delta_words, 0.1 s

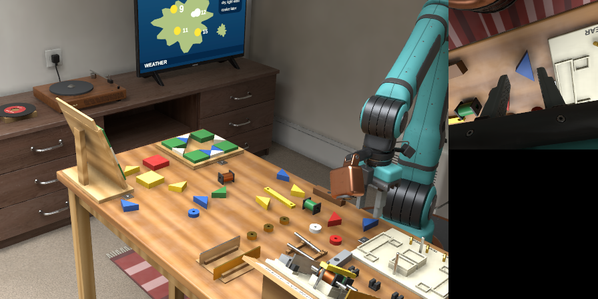R 355 652 1114, 0 100 0, 59 0 -81, 40. Base. Camera 702, 1 42 91, 100 -3 0

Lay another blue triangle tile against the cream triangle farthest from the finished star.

R down 9 ccw 1 B500500500
